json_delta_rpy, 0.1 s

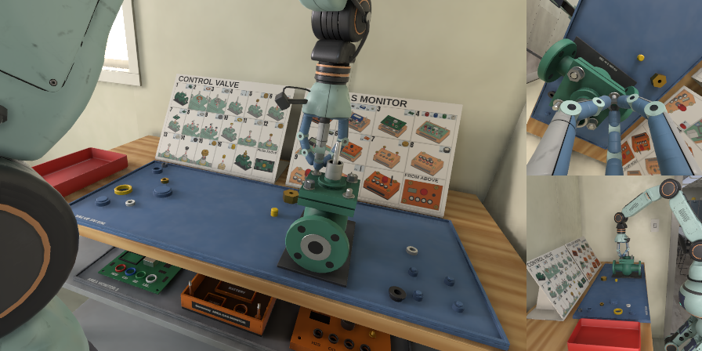R 445 -163 1035, 0 0 -100, 99 13 0, 12, tips 0 -14 146, 12 7 146, -12 7 146. Base. Camera -106 -242 1238, 86 30 -41, 36 -93 6

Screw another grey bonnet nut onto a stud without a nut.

{"arm": {"position": {"x": 0.2, "y": 0.0, "z": 4.9}, "grip": 0.00}}
